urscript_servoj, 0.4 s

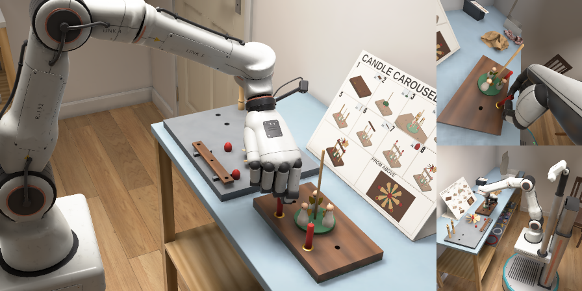R joints -1 14 103 -66 87 87, 575 -136 895, -1 -4 -100, -9 -100 4, 0, tips 24 50 154, 26 80 157, 9 64 89, -14 60 80, -31 59 72. Torso joints 378. Base. Camera 129 -967 1609, 29 80 -53, 94 -34 0
servoj([-0.0161, 0.2391, 1.8021, -1.1574, 1.5126, 1.5108])
rq_move(254)
set_thumb([0.024, 0.050, 0.154])
set_index([0.026, 0.080, 0.157])
set_middle([0.009, 0.064, 0.089])
set_ring([-0.014, 0.060, 0.080])
set_little([-0.031, 0.059, 0.072])
set_torso([0.378])
set_base([0.000, 0.000, 0.0000])

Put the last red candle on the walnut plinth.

servoj([-0.0165, 0.2435, 1.8089, -1.1556, 1.5016, 1.5231])
rq_move(255)
set_thumb([0.025, 0.058, 0.151])
set_index([0.028, 0.071, 0.153])
set_middle([0.009, 0.063, 0.089])
set_ring([-0.015, 0.061, 0.079])
set_little([-0.030, 0.059, 0.073])
